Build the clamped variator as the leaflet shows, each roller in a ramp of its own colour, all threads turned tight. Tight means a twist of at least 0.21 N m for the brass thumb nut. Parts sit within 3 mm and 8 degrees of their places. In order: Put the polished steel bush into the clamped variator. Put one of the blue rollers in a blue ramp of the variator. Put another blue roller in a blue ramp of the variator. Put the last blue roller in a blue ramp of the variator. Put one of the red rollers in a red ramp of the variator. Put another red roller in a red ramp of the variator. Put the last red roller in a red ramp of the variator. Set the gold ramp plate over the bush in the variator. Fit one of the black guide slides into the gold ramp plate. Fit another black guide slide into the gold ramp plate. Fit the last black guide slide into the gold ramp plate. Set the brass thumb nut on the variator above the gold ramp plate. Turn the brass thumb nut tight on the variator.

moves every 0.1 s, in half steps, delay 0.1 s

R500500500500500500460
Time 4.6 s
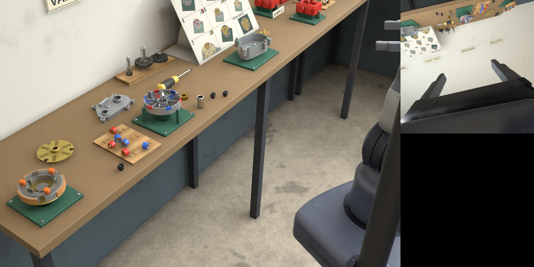C535 R605627529412518543457502410110e605566461

R494506510505498495460
R485516524511494485460
R472528541517490474460
R465538553523486466460
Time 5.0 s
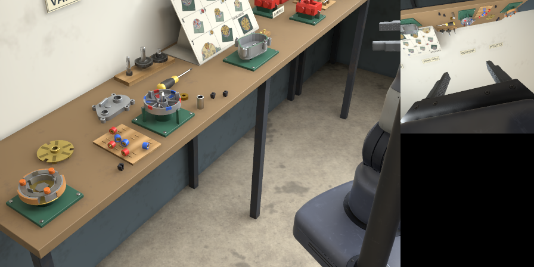C535 R602630533412524541461513409081e605566462

R457544565528482461465
R455548572531478456500
R451550573533474456500
R448550569531472458500
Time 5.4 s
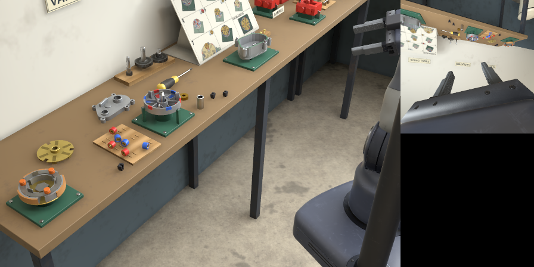C535 R592641548416542534486542411058e606567469

R444550568531470458500
R441548567532468460500
R438548563532468460500
R434548562534466459500
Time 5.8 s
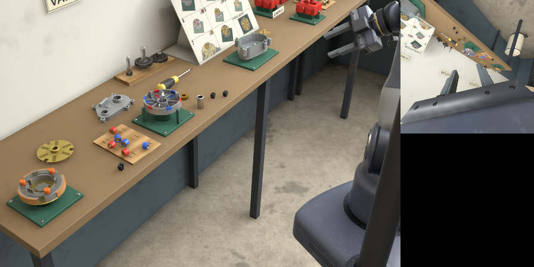C535 R579651562424559526522561424046e605569479

R429548559532464462500
R427546556531464464500
R424546552531462464500
R421546549531462464500
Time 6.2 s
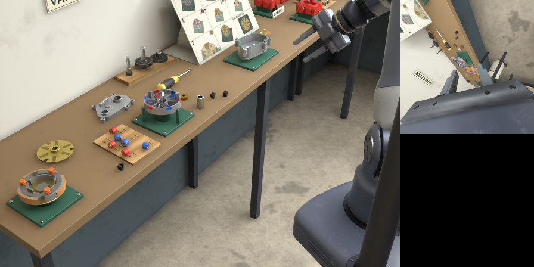C535 R563662574436573522558565451046e600572491

R418544543531462464500
R415542540531460466500
R410544537529458467500
R411542534527460467500
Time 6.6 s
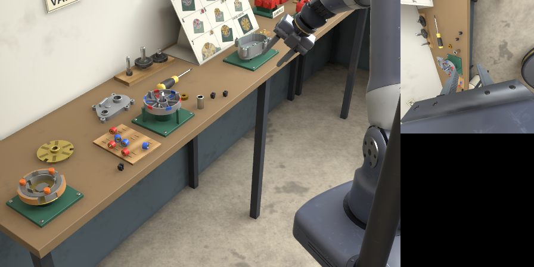C535 R544672583449583522583554486046e590577500

R407542531529458467500
R406542528527458467500
R403542524525458468500
R403540524525458468500
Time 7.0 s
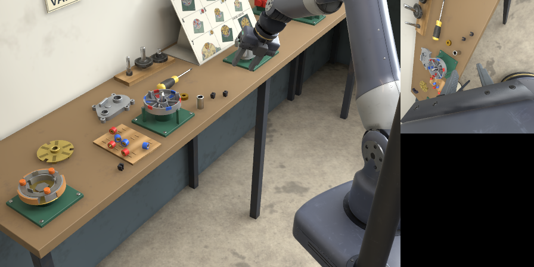C535 R524681589463590525592531524046e576585508

R406536521523458468500
R418532517520462471500
R433526513515470476500
R451520511510478481500
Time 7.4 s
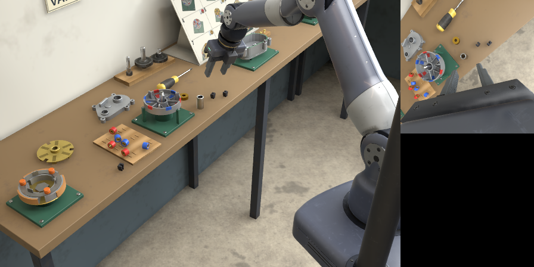C535 R505689593476592530585506552046e562595513

R471510507506486490500
hold
R502498500
R502498500500500500500
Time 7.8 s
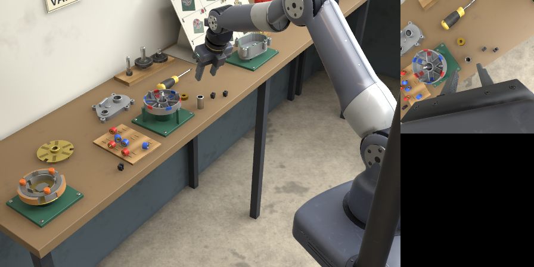C535 R501690594478592531582500558046e559598514

hold
hold
R500512502
R496532509
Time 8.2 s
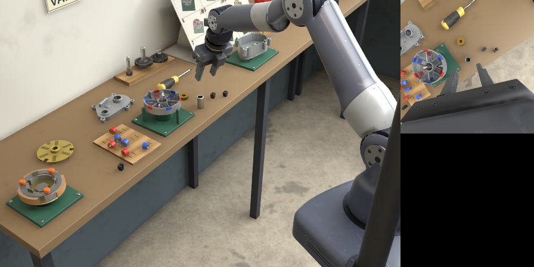C535 R501691594478593531581500558046e558599515

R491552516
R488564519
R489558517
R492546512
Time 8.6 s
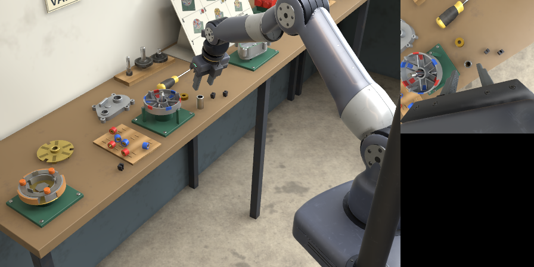C535 R498704598478593531582500558046e554609520

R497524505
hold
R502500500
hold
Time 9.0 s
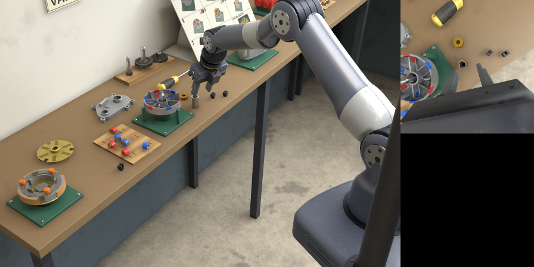C535 R497708599478593531582500558046e553611521

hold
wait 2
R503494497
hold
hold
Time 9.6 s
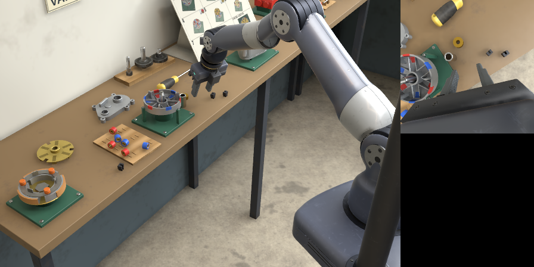C535 R498707599478593531582500558046e554610521

hold
R504474499500498500500
R507452494500494498500
R522450481503480493500
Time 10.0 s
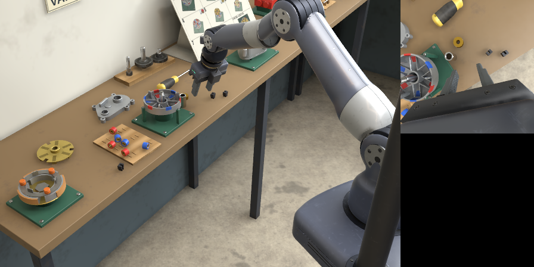C535 R498705599478593531581500558046e554610520

R541462464507464486500
R559476452510452481500
R569486441512446479500
R574490438512446479500
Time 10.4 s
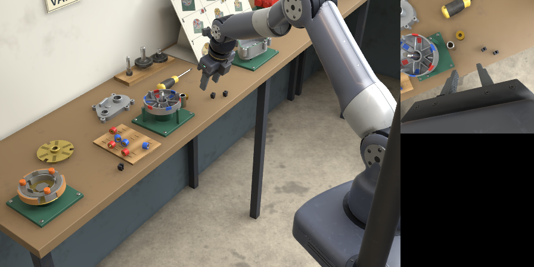C535 R508697591479593530560488579046e562595513

R574490436510446479500
R573490434502444483500
R569492435495444487500
R565492436487444495500
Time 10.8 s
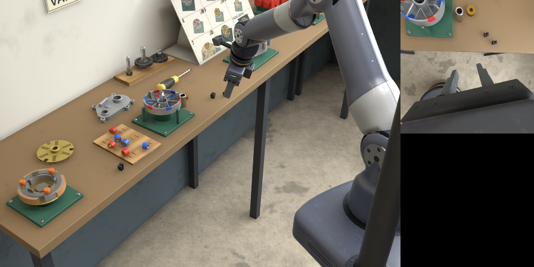C535 R523695577480594526522478595046e570585505

R563492436478444501500
R556492440475446506500
R551492445476450510500
R541492454480460511500
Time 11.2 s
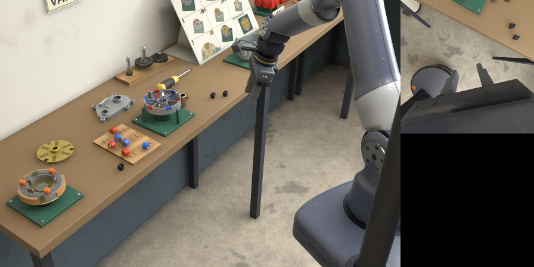C535 R535694565474596505486491599046e577582504

R533494464486470511500
R518496480493482506500
hold
hold
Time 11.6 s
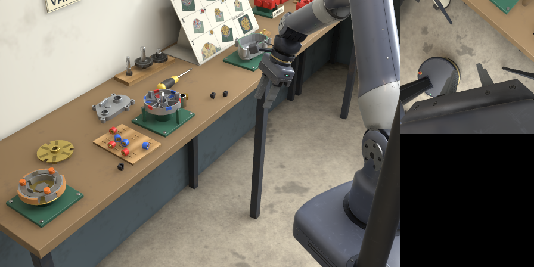C535 R542692558468594488464499593046e582581505

hold
hold
hold
R502502500
hold
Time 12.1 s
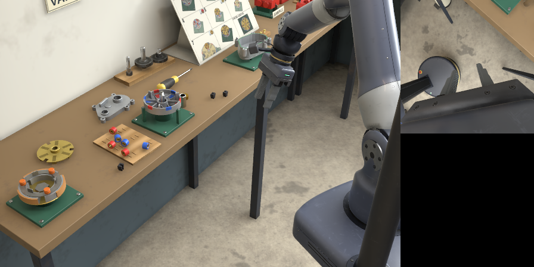C535 R542693558468594488464500593046e582581505

hold
hold
B503501500
B510504500
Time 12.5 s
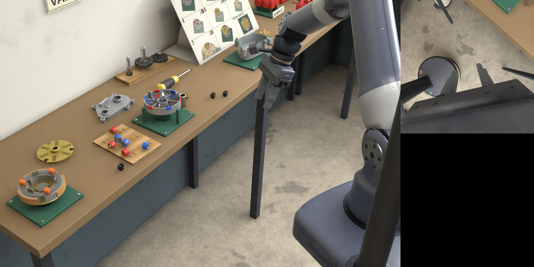C535 R542693558468594488464500593046e582582506

B521509500
B532514501
B541518501
B548522501
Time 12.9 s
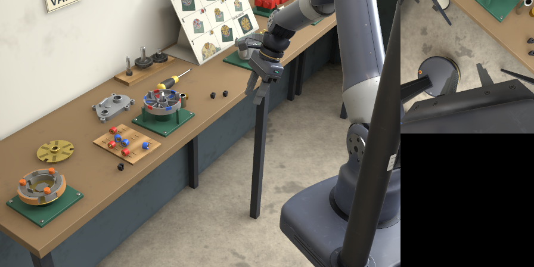C535 R531693566468594488464500593046e571582514

B555524501
B558525501
B561526501
B558526501
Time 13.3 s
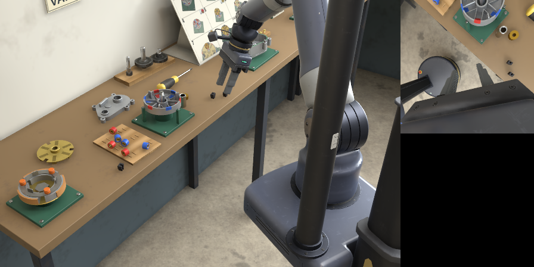C535 R508693583468594488464500593046e549582531

B555524501
B550522501
B544519501
B535515501
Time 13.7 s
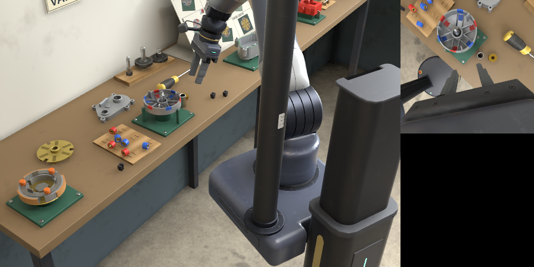C535 R489693598468594487463500593046e530581545

B525511501
R503498497 B514507500
hold
hold
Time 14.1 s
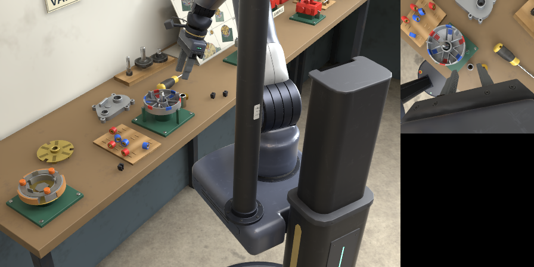C535 R483693602468594488463500593046e523581549

hold
hold
hold
hold
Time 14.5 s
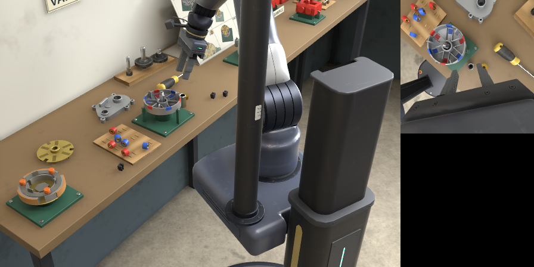C535 R483693602468594488463500593046e523582549

R502518502
R505538503
R505550505
R505554505500502500500
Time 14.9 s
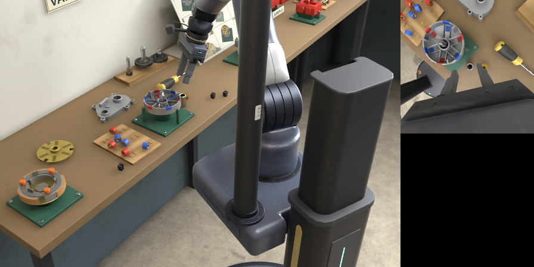C535 R483698602468594487463500593046e523583552

R503544505
R503530503
R502516502
hold
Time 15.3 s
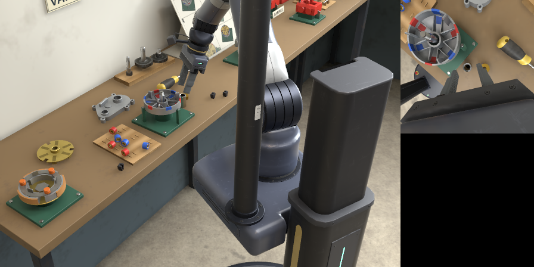C535 R484708603468594488464500593046e521588558

hold
hold
R502498498
hold
R502498498
hold
R502498498
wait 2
R498508498500500500490
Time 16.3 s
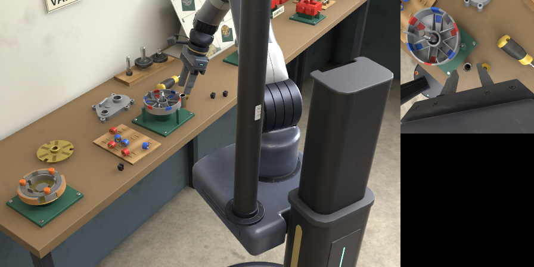C535 R484707603468594488464500593046e521588558

R493520495
R491524496
R493520497
R495516497
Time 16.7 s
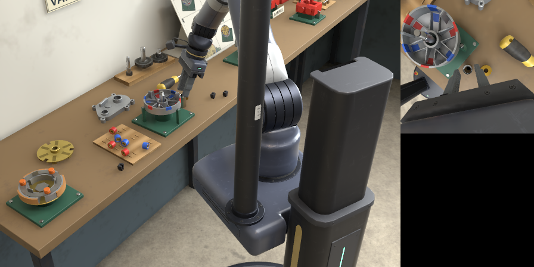C535 R483711603468594488464500593036e520590560

R497512497
hold
R500500498
R500498498500500502464
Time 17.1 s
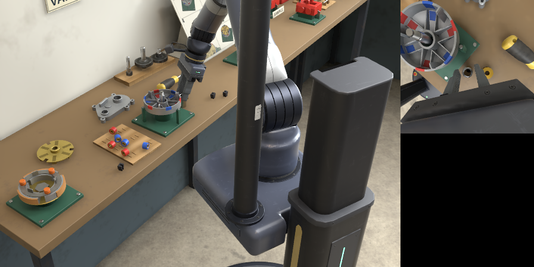C535 R482714602468594488464500593036e519592561

hold
R502498500500500500500
hold
hold
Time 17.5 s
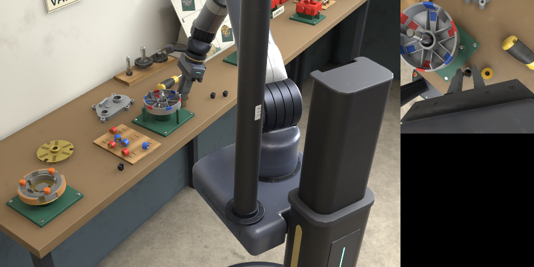C535 R482714602468594488464500593023e519592561

hold
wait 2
R502476500500502500500
R502452498500504500500
R499440494499518496500
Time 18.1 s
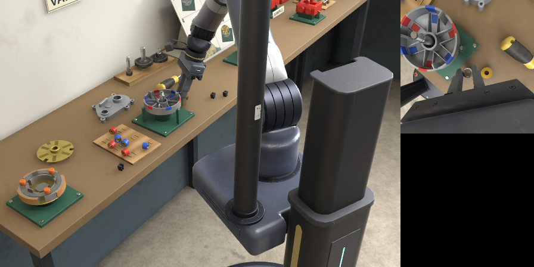C535 R482709602468594488465500594023e520589558

R496438493499534494500
R494434491501546494500
R491438488501552494500
R488444484501556496500
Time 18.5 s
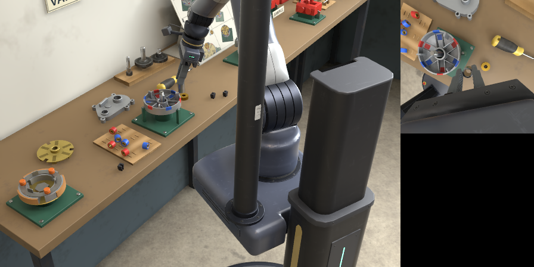C535 R480697601470595497491501600023e521582550

R485452481502558498500
R479462472500558500500
R473474463500556500500
R468486458502556502500
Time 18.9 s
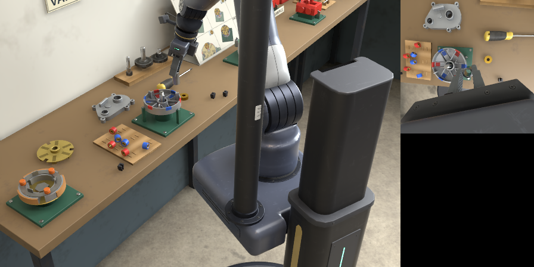C535 R476687595473596511538500593023e522574534

R466492457503554503500
R470496460501548506500
R476496465502540508500
R482496475501530506500
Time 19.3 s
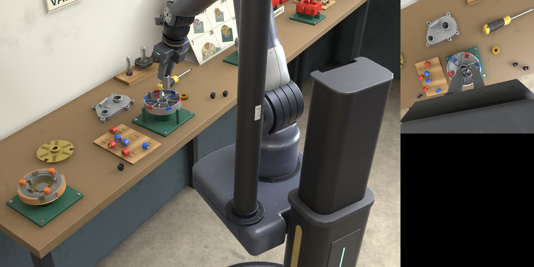C535 R469686586476594523568499573023e521571526

R488498482501520504500
R494498491500512502500
hold
hold
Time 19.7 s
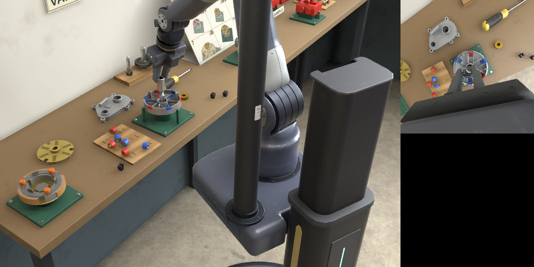C535 R467686584477594525575500566023e520571524

hold
hold
R502500500
R502500502
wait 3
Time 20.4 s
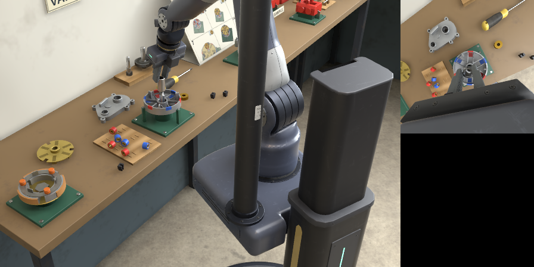C535 R467686584477594525575500566023e520571525

R502502500
R502506500
R502510500502500500500
R502510500
R502510500
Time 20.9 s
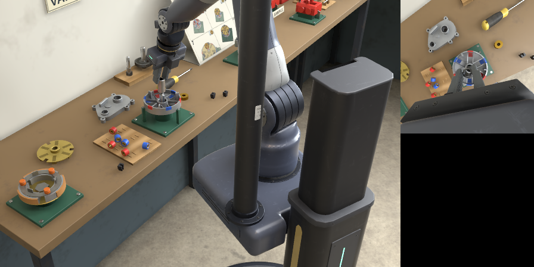C535 R467688584477594526575500566023e519572526

R502510500
R500510500
R500510500
R502510500
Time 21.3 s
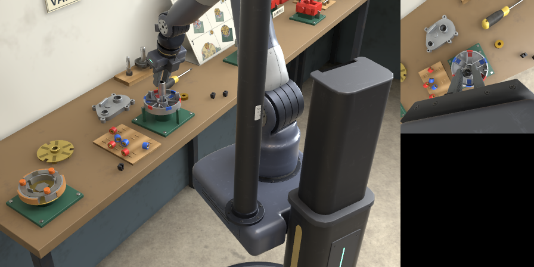C535 R467691584477594526575500566023e518572527

R502510500
R502510500
R502510500
R502510500
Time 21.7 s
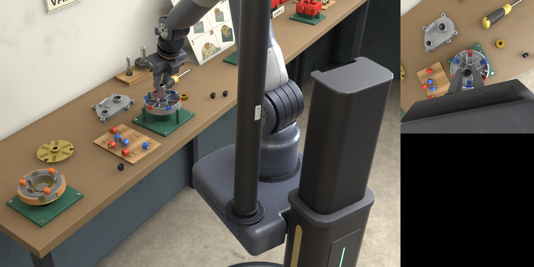C535 R467693584477594526575500566023e517573529

R502510500
R502510500
R502510500
R502510500
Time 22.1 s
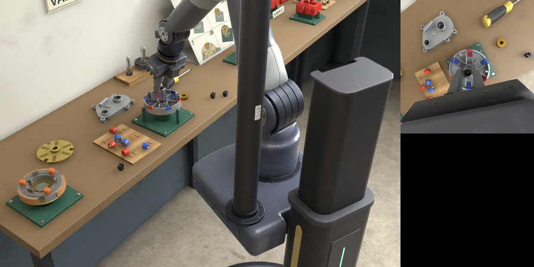C535 R467696584477594526575500566023e515574530

R502510500
R502510500
R502510500
R502510500
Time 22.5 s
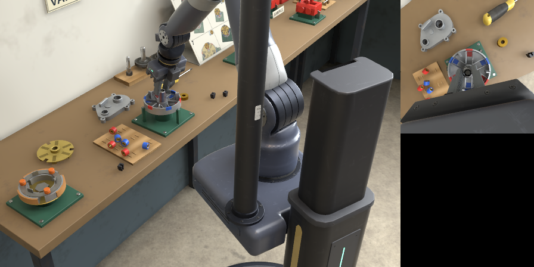C535 R467698584477594526575500566023e514575532

R502510500
R502510500
R500510500
R500510500
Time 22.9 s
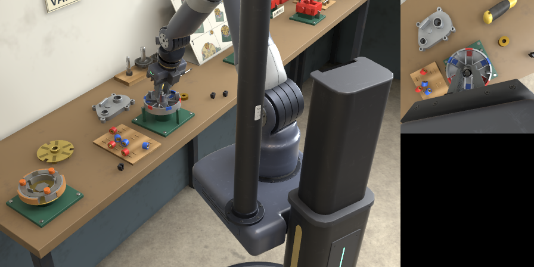C535 R467701584477594526575500566023e513576533

R502510500
R502510500
R502510500
R502508500
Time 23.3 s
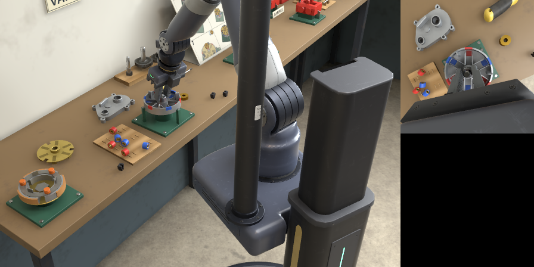C535 R467703584477594526575500566023e512577534

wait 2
R500500500500500500511
hold
R502500500
hold
